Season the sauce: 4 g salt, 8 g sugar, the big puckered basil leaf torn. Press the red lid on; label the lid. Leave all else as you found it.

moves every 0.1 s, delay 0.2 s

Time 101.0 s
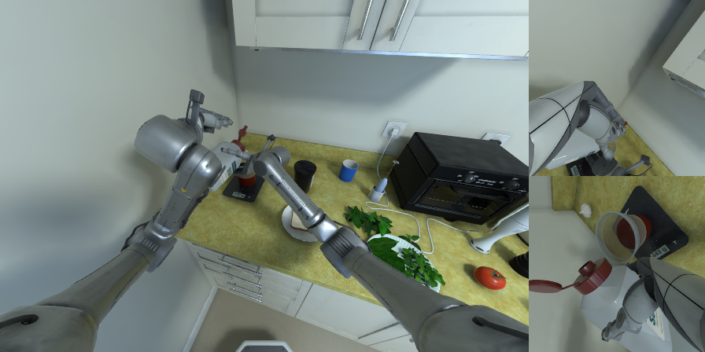C541 R460607400405486527495594533098t510497634i527612633m508610636r490610632e553621307 L470556373563539567570508429000t517460633i520447635m507453573r489455566e421617309 E500541

R498498494509500493500t494533501
R497498493512500491500t494533501
R496498491513500490500t494533501
R498500491514500489500t494533501
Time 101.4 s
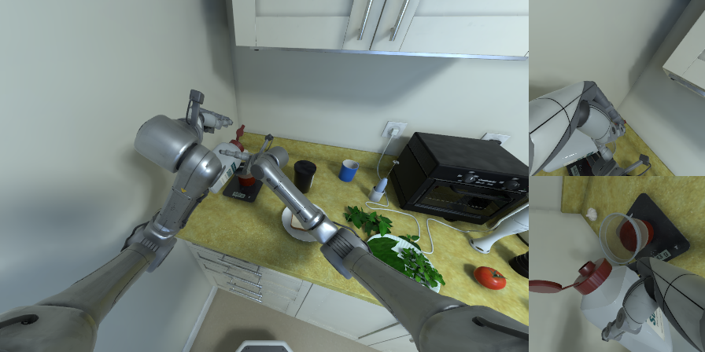C541 R459608399403493525505590544098t510497634i527612633m507610636r490610632e554621306 L470556373563539567570508429000t517460633i520447635m507453573r489455566e420617309 E500541

R502501490514500489500t494533501
R509501489514500489500t494533501
R515501488514500490500t493533501
R519502488515500489500t493533501e520507493
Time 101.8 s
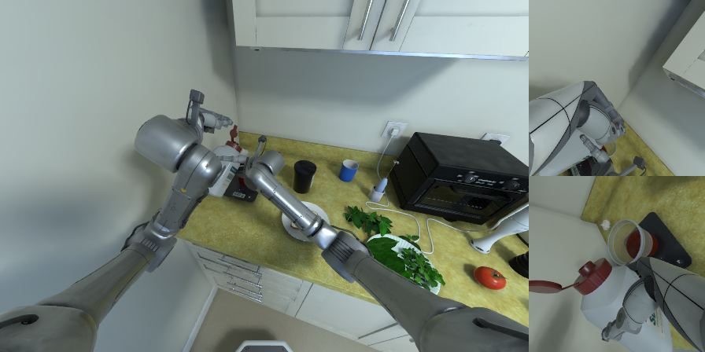C541 R460610395403504525519576562098t510496634i526612633m507610636r490610632e556624304 L470556373563539567570508429000t517460633i520447635m507453573r489455566e421617309 E500541

R520503488515499489500t493533501e521506493 L502503497499500500500
R521503488514499489500t493533501e521506492 L501511497497498501500
R520503487514500490500t493533501e520506490 L500520496495496502500
R519502487514500489500t493533501 L499527495492495503500t501496499
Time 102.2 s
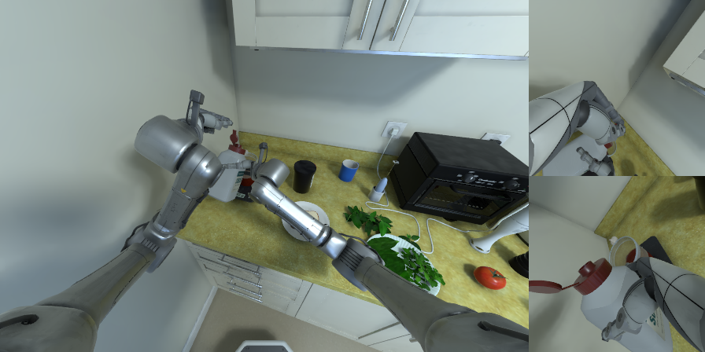C541 R467612391405515527531556577098t510496634i526612633m507610636r490610632e564627300 L470558373562541567571507430000t517460633i520447635m507453573r489455566e420618308 E500541

R518502488513500490500t493533501 L499533494491495504500
R515502490511500492500t493533501 L500534494490495504500e499510490
R511501492508500494500t493533501 L500532495491495504500
Rt493533501 L499526496492495504500
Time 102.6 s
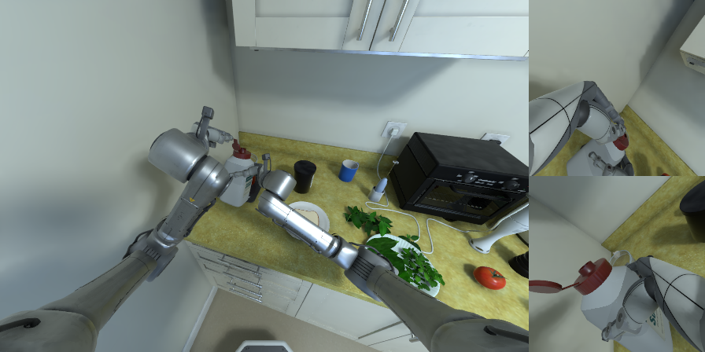C541 R474615387408524531538535586098t510496634i526612633m507609636r490610632e571630295 L469572371555552565575502434000t517460633i520447635m507453573r489455566e421622304 E500541

R502498498t493533501i497479504 L499519497494497503500
Rt493533501
Rt493533501 L500501498
Rt493533501
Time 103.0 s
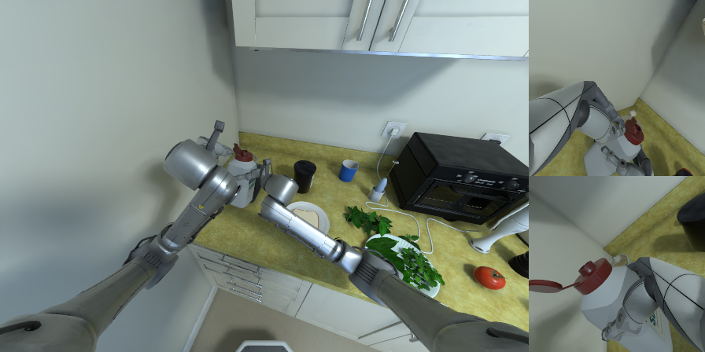C541 R476615387409526532539531587098t510496634i526612633m507609636r490610632e572631294 L469581371550559563578500438000t517460633i520447635m507453573r489455566e421625302 E500541

Rt493533501
Rt493533501 L503502502
Rt493533501 L508508511
Rt493533501 L511509518
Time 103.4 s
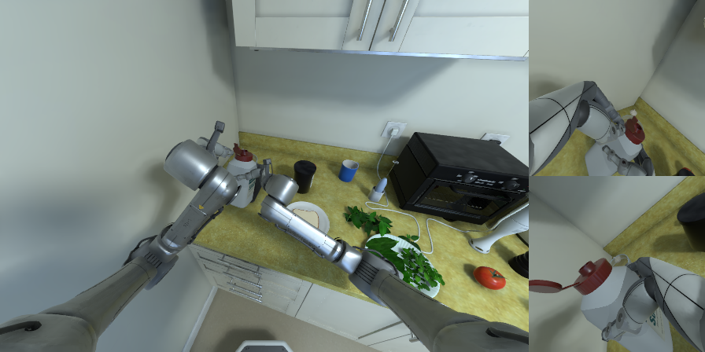C541 R476615387409526532539531587098t510496634i526612633m507609636r490610632e572631294 L469581371550559563578500438000t517460633i520447635m507453573r489455566e422625302 E500541

Rt493533501 L511502519t501497499e504495507
Rt493533501 L511496517e504491511
Rt493533501 L510494516
Rt493533501 L509496516
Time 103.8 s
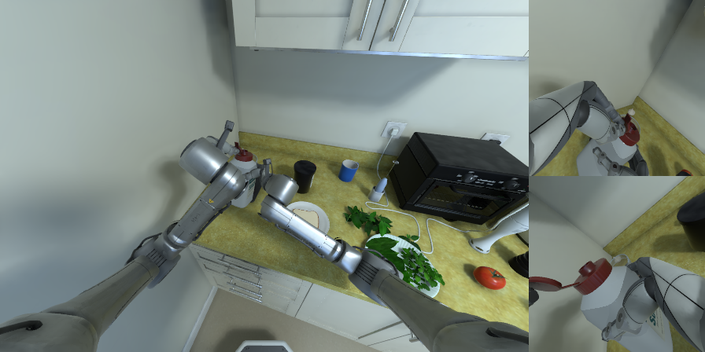C541 R476615387409526532539531587098t510496634i526612633m507609636r490610632e572631294 L473583379550559563578500438000t517460633i520447635m507453573r489455566e423623304 E500541

Rt493533501 L508499517
Rt493533501 L508503517
Rt493533501 L508507515
Rt493533501 L507510513
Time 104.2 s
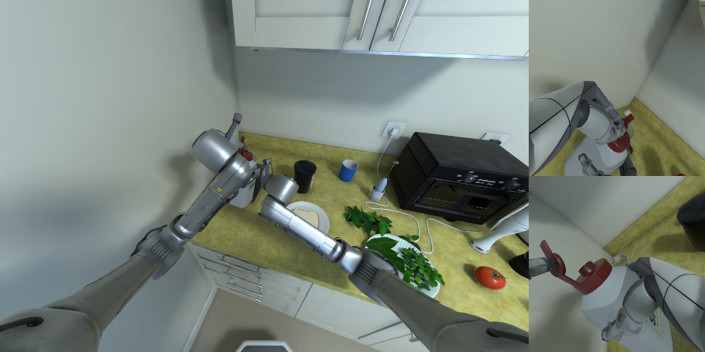C541 R476615387409526532539531587098t510496634i526612633m507609636r490610632e572631294 L477583387550559563578500438000t517460633i520447635m507453573r489455566e426621307 E500541

Rt493533501 L505511510e499502498
Rt492533501 L503511506e497502497
Rt492533501 L501510503e497503497
Rt492534501 L501508500e498504496
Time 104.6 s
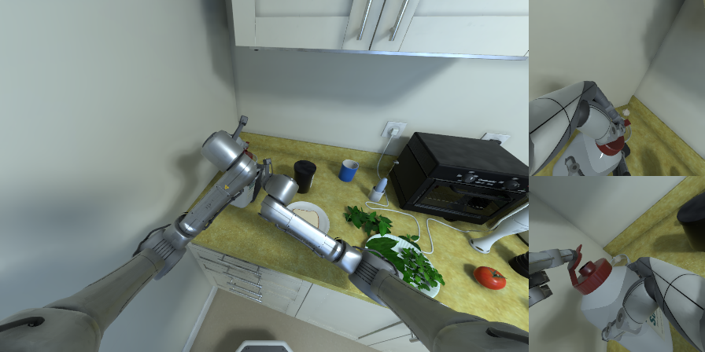C541 R476615386409525532539531587098t510496634i526612633m507609636r490610632e572631294 L479588392550559563578500438000t517460633i520447635m507453573r489455566e426622306 E500541

Rt492534501 L500506499e498503496
Rt492534501i498479504 L500505498e498503497
Rt492534501r501495501 L499505497t503486495i502510495m500500501
Rt492534501 L499505497t506473487i505523486m500499500r500500499
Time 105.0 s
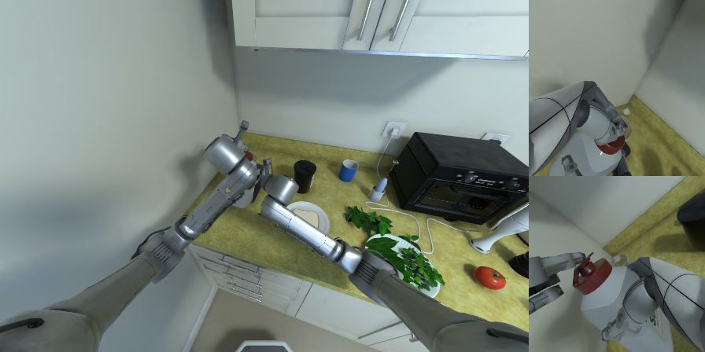C541 R476616386409526532539531587098t510496634i526611633m507609636r489610632e572631294 L479591392550559563578500438000t517459633i520447635m507453573r489455566e426623304 E500541

Rt492534501 Lt507466481i506531478m500499498r500499497
Rt501539501i498484503m500491500r500496501 Lt506470483i505528480m500500497
Rt501539501 Lt504480489i506521488m500500497r500499497
Rt500538501 Lt502489495i504513494m500500497r500499497
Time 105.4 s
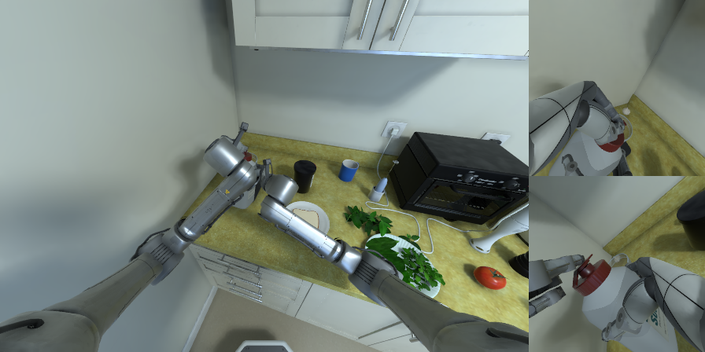C541 R475615386409525532539531587098t510496634i526611633m506609636r489610632e572631294 L479591392551558564578500438000t518454631i518446634m507452572r489455563e425623304 E500541

Rt500536501m501489500 Lt500499498i503504498m500500497
Rt500536501i499482504 Lt499506501i500497501m500500497r500499497
Rt500536501 L499502497t500502500i496501500m500499499r501500500
Rt500536501 L499503497t502488495i499517492m500500502r500501502
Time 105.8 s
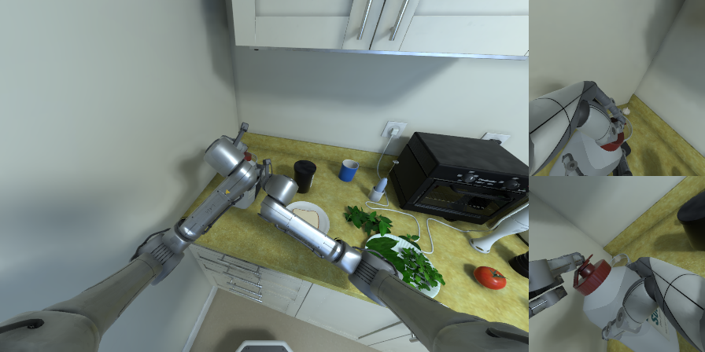C541 R475615386409525532539531587098t510497634i525613632m505611635r489611632e572631294 L479591392550558564578500438000t518455629i522444635m507452568r489453560e425623304 E500541

Rt499536501 L499504497t505475486i506531481
Rt499536501 L499505498t505475485i506531480m500500501r500500501
Rt500537501i498483504m501490501r500495501 L499505498t505478487i507528483m500499498r500499499
Rt500538501 L499505497t505475486i508531481r500499498
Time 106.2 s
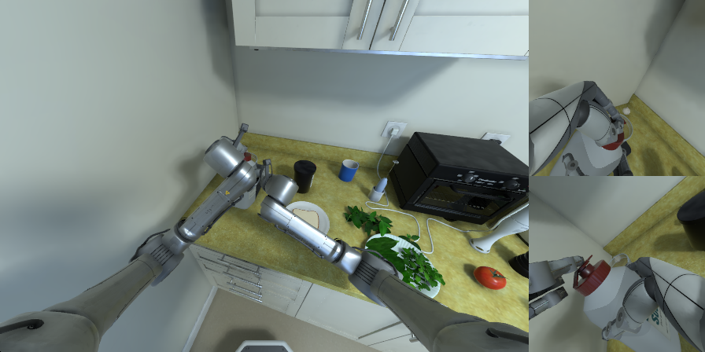C541 R475615386409525532539531587098t510497634i525613632m505611635r489611632e572631294 L479592392550558564578500438000t519453628i518445634m507452570r489454562e425624303 E500541

Rt500537501 L500505497t505474487i508532481
Rt500537501 Lt505473488i508533481
Rt500537501 Lt506472487i508534480
Rt500537501 Lt506472487i508535480
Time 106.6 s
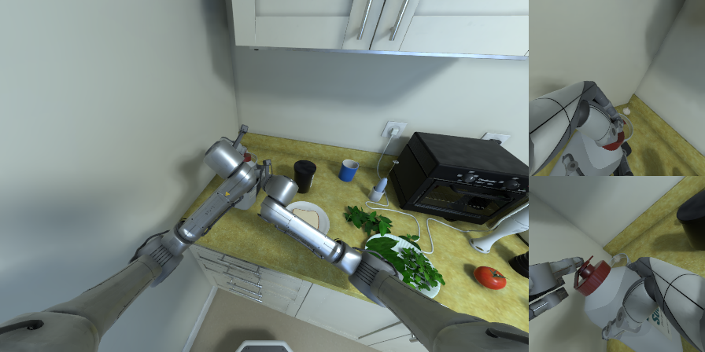C541 R475616386409525532539531587099t510498634i524614632m504611635r488611632e572631294 L479592392550558564578500438000t519452629i518444635m507451568r489453560e425624303 E500541

Rt500537501 Lt506471486i508537479
Rt500537501 Li508538478
Rt500537500 Lt498512504i500501500m500502513r500503512
Rt500537500 L498498500t501496499i503515494m500502511r500503510
